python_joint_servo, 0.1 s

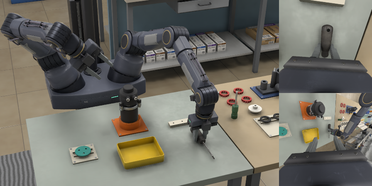R joints 13 37 48 61 -6 85 23, 524 -56 356, -5 66 -75, -6 74 66, 55. L joints 7 61 -5 49 -17 78 -3, 606 308 21, -18 0 -98, -1 100 0, 31. Torso joints 530. Base. Camera 1968 -352 1146, -82 24 -52, 30 95 -2
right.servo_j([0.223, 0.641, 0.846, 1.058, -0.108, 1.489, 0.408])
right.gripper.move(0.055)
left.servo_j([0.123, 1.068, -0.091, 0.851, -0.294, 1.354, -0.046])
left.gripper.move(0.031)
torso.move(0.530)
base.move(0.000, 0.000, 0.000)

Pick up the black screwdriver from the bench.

left.servo_j([0.113, 1.034, -0.088, 0.845, -0.276, 1.397, -0.020])
left.gripper.move(0.018)
